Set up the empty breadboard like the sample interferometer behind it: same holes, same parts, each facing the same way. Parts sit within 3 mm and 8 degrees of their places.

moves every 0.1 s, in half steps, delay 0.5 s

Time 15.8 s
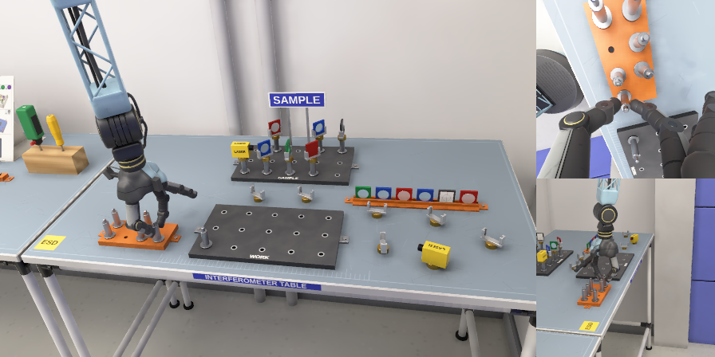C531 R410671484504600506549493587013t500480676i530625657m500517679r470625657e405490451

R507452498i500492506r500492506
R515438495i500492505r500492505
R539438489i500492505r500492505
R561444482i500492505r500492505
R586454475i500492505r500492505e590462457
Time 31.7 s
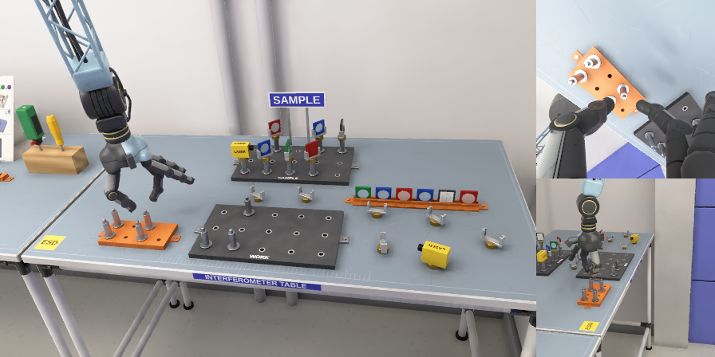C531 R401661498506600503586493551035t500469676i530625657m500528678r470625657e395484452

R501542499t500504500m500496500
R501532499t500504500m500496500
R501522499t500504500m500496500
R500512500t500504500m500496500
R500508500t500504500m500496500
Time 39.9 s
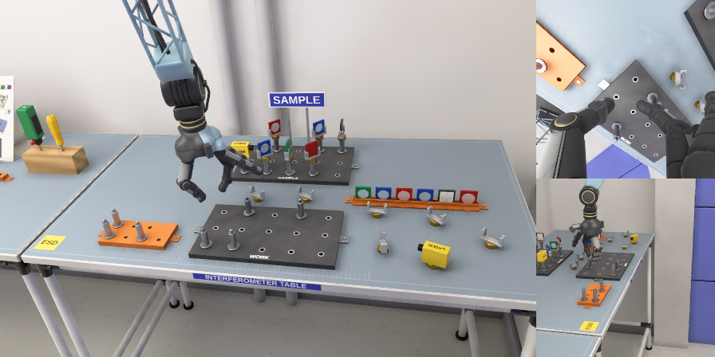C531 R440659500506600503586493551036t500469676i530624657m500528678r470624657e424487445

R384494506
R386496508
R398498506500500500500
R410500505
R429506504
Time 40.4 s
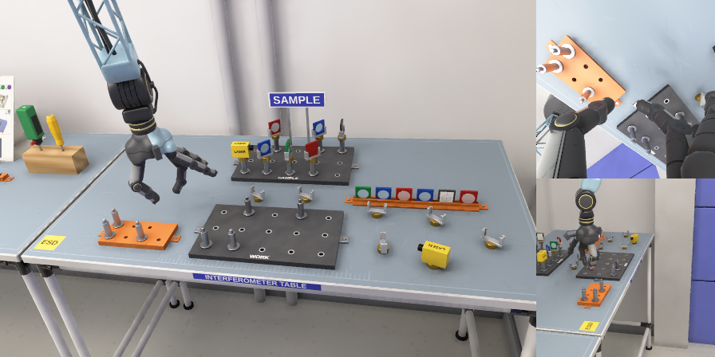C531 R413658501506600503586493551036t500469676i530624657m500528678r470624657e406484450

R446512503
R472518502
R489516501
R500510500
hold
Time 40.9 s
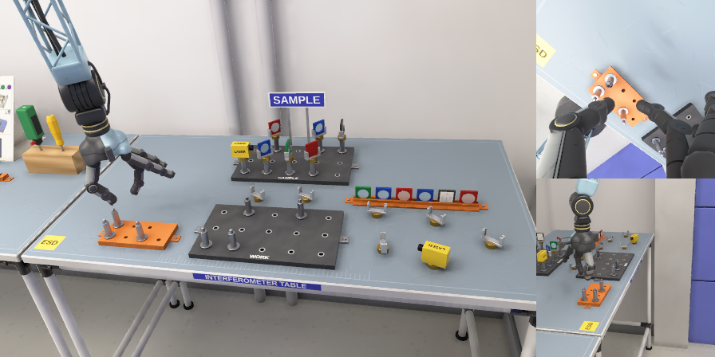C531 R386657503506600503586493550036t500469676i530624657m500528678r470624657e385483453

hold
hold
R501516499t500503500m500497500
R501532499t500504500m500496500
R501544499t500504500m500496500
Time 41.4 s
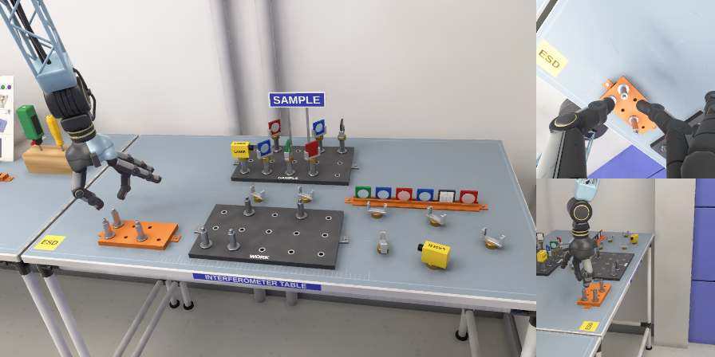C531 R379661503506600503586493550036t500469676i530624657m500528678r470624657e379486454

R500540503t500504500m500496500
R501532499t500504500m500496500
R500520500t500504500m500496500
R500512500t500504500m500496500
R500508500t500504500m500496500
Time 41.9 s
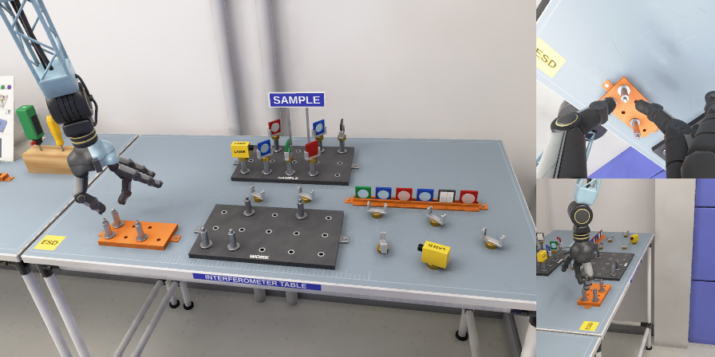C531 R379665503506600503586494551031t500472676i530624657m500526678r470624657e379489454

Rt500504500m500496500e503502500
R500502500t500504500m500496500
R500502500t500504500m500496500
Rt500499500m500496500
R500500500t500502500m500497499
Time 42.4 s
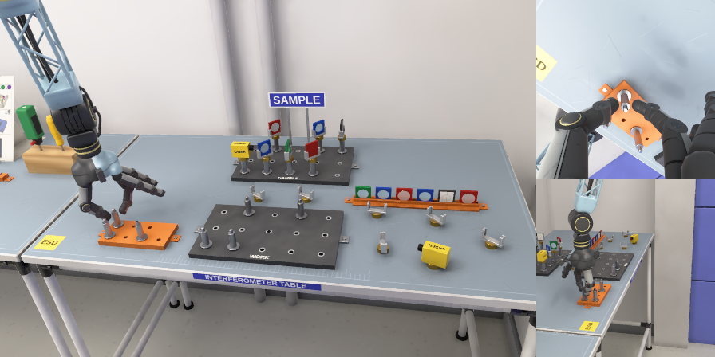C531 R379671503506600503586494551020t500477675i530624657m500520678r470624657e378496456

R500496500t500506498i500496503m500489496r500497502
R500486500t500512495i500493505m500483492r500493506
R501472499t500513495i500492506m500481492r500492507
R507452498t500514495i500492506m500481492r500492506
R517440493500498500500t500513495i500493505r500492506
R543442485500496500500i500493505r500492506
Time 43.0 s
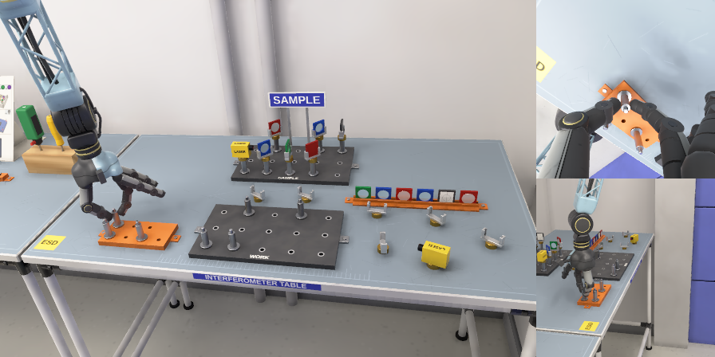C531 R379672503506600503586493551013t500480676i530624657m500517678r470624657e379496456

R569456473500496500500i500493505r500492505e560450484
R593470465500494500500i500493504r500492505
R604478462500494500500i500493504r500496502
R608484460499494501500i500493504r500495503
R608484460497494500500
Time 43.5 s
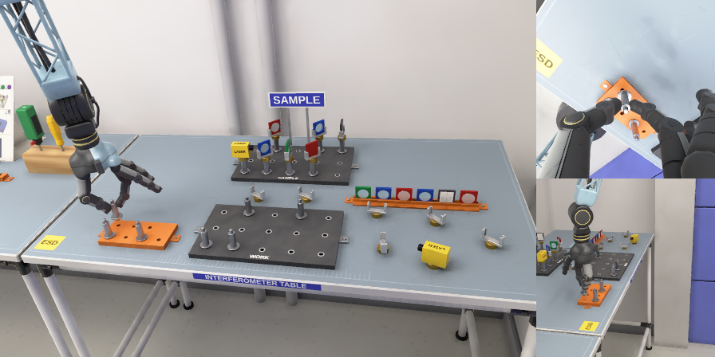C531 R380663503506600504586493551010t500482675i530614664m500515678r470614666e380488454

R611486460497494500500i500495503r500495503
R610486458500494500500i500495503
R610484461500494500500
R610484461500494500500i500495503
R610486458500494500500e598488456
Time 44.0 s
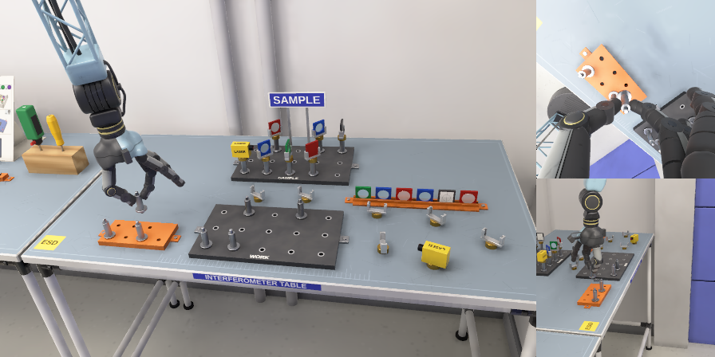C531 R403655495506600504583493555010t500482675i530604670m500515678r470605672e397479450

R610486458500494500500
R610484458500494500500
R610484461500494500500
R610484461500494500500
R610486461500494500500
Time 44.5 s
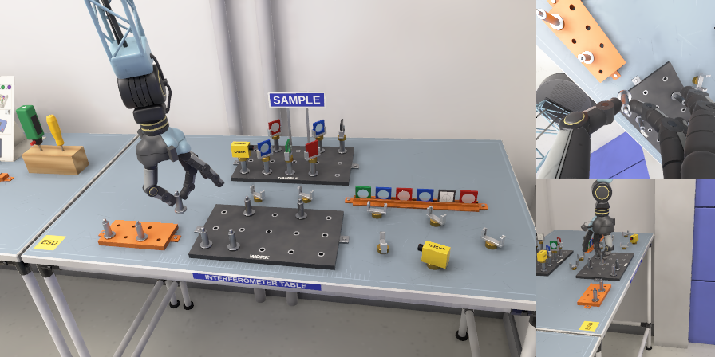C531 R430652485505600504580493560010t500482675i530598674m500515678r470600674e420474442

R610490458500494500500
R607498459500494500500
R604514462500494500500e582528439
R594530466500494500500e576542445
R576550472500494500500
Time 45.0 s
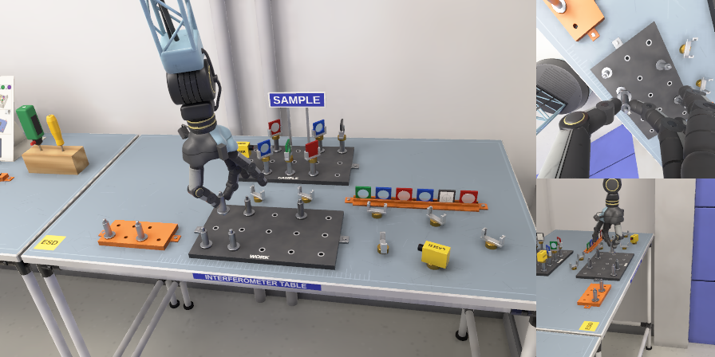C531 R458648475505600504576493564010t500482675i530595676m500515678r470600674e443472430

R553560480500494500500
R526562489
R512552495501498499500
R504538498
R503522500
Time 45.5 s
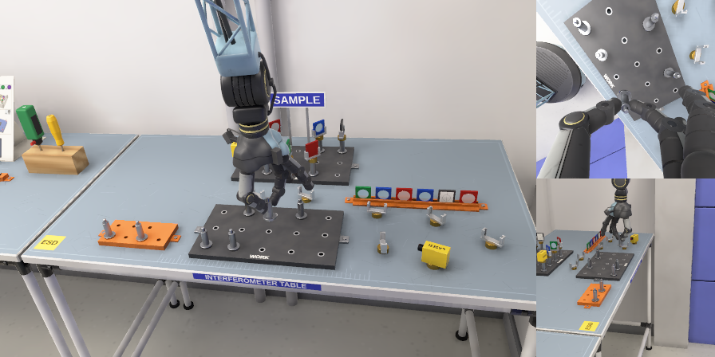C531 R485650466505600504573494569010t500482675i530595676m500515678r470600674e464477414

R500510500
hold
hold
hold
hold
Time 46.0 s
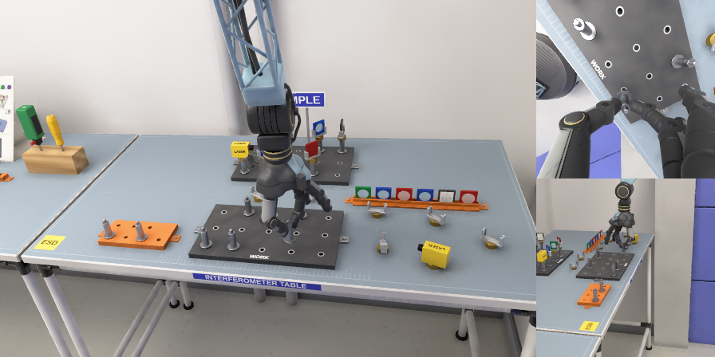C531 R493664463504600505570494571010t500482675i530595676m500515678r470600674e470491412

R497506500
R497514500
R497522500500498500500
R500520500
R500518500
R500510500
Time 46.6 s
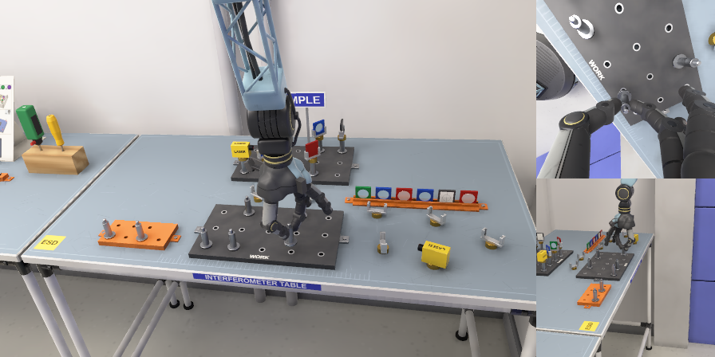C531 R493665463505600505570493571010t500482675i530595676m500515678r470600674e470492413

R500508500
R500506500
hold
hold
hold
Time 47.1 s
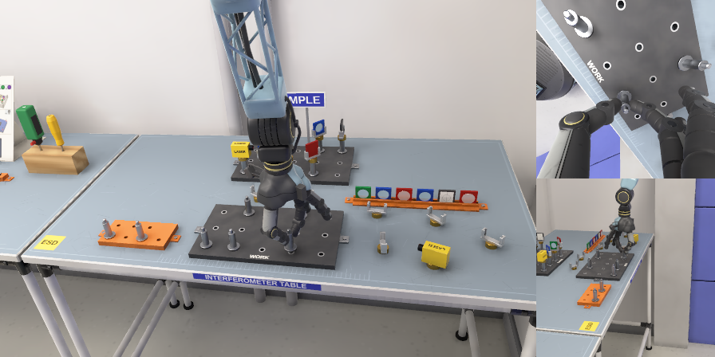C531 R492670463505600505570493571010t500482675i530595676m500515678r470600674e470496414

R499502499t500506498m500490496
R499504499t500501500m500499500
R500506500t500499500m500501500
R500506500
Rt500499499m500500499
R500500500t500499500m500501500
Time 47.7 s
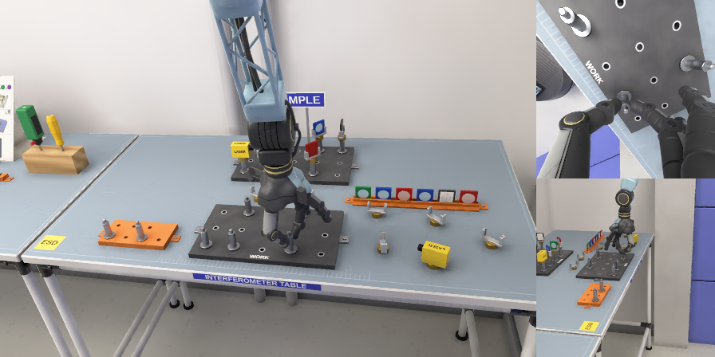C531 R492671463505600505570493571010t500482675i530595676m500515678r470600674e470497415

R500496500t500494500i500502499m500505500r500502499
R500492500t500490500i500515492m500510500r500513492
R499484499t500489500i500520489m500510500r500518488
R497472500t500493500i500520488r500517488
R487458502i500515489
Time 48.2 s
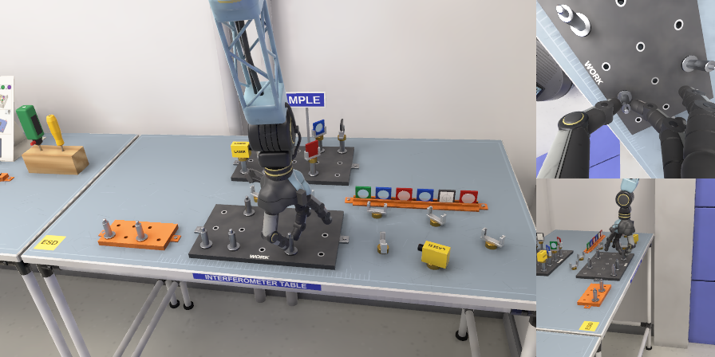C531 R492672463505600505570493571014t500480675i530595676m500518678r470600674e470498415

R472450507i500510492r500508493
R441458515i500507494r500506495
R418470523i500504496
R397484528i500502498
R390492530e424474558
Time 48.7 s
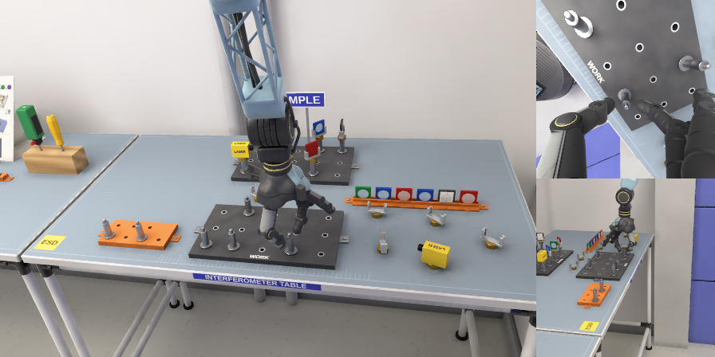C531 R492668463505600505570493571035t500470675i530615665m500528678r470617663e470495414

R388494529e420482560
R388494529e413482559
R388496529e410486556
R387496530e408488552
R388494529e406488548
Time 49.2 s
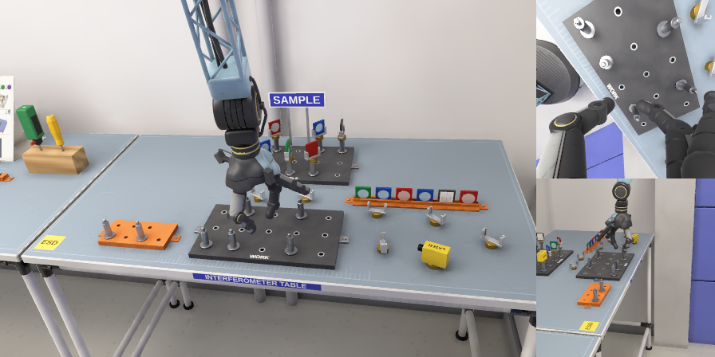C531 R474660468505600505570493571036t500469676i530624657m500528678r470624657e459484422

R387494530e405488544
R385496529e406492539
R388494529
R390494530
R391494529
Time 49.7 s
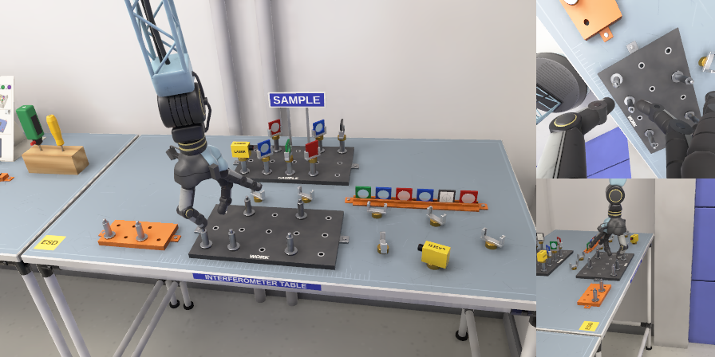C531 R446659475505600505570493571036t500469676i530625657m500528678r470624657e436480437

R401498527
R415500523
R434506516
R451512513
R472516507
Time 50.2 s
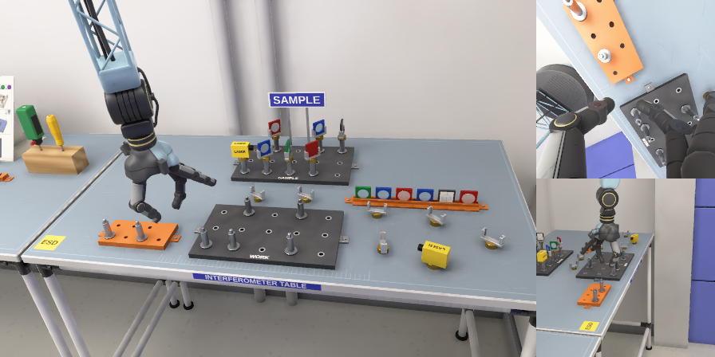C531 R415657483505600505570493571036t500469676i530625657m500528678r470624657e408477447

R487516502
R500510500
hold
hold
hold
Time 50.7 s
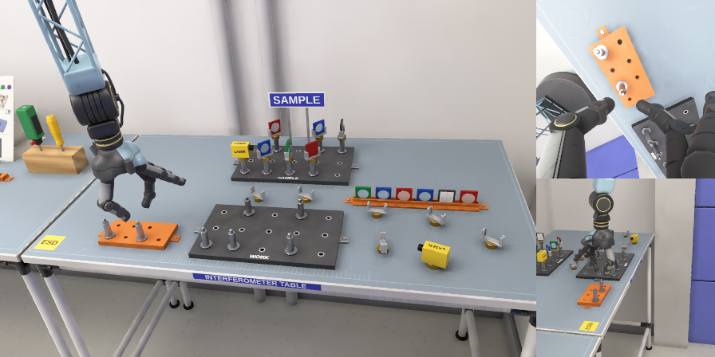C531 R399659487505600505570493571036t500469676i530625657m500528678r470624657e395478450

R500516500t500503500m500497500
R501532499500502500500t500504500m500495500
R501544499
R500542500t500504500m500495500
R500532500t500504500m500495500
R500522500t500504500m500495500
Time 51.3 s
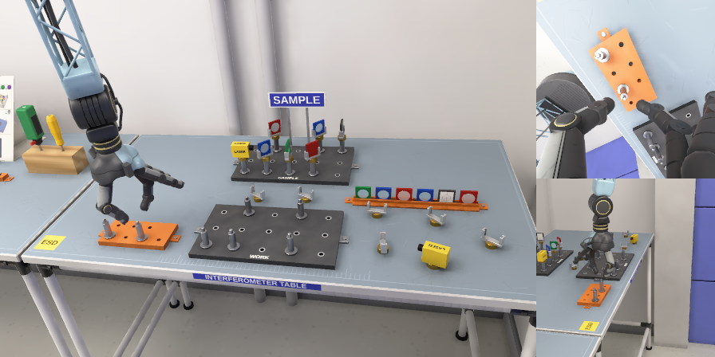C531 R399661487505600505570493571036t500469676i530625657m500528678r470624657e394481451

R500510500t500504500m500495500
R499508499t500504500m500495500
Rt500504500m500495500
R500504500t500504500m500495500
Rt500504501m500499500
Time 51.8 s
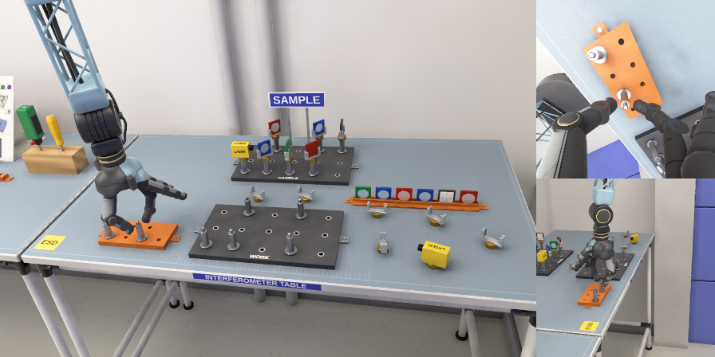C531 R399670487505600504570493571025t500474675i530625657m500522678r470624657e394489453

Rt500501500m500496499
Rt500506497i500495504m500489495r500497502
R500496500t500510495i500493506m500481491r500493506
R500486500t500512495i500493506m500480491r500492507
R501472499t500512495i500492506r500492506
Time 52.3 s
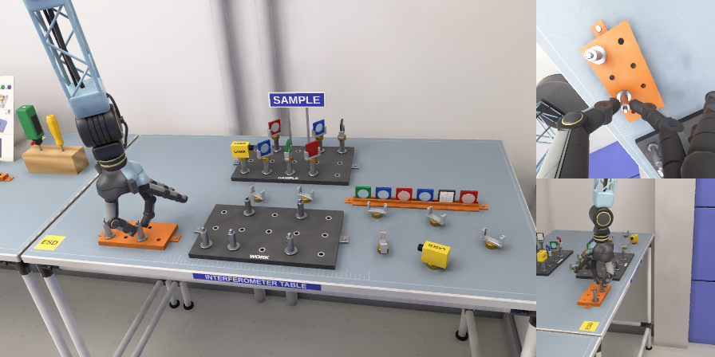C531 R399672487505600505570493571013t500480676i530625657m500516679r470624657e393491454

R505454497i500492506r500492506
R515440495i500492506r500492506
R541440491i500492505r500492505
R570450482i500492505r500492505
R595462475i500492505r500496502
R606472471i500492505r500495503e600474466
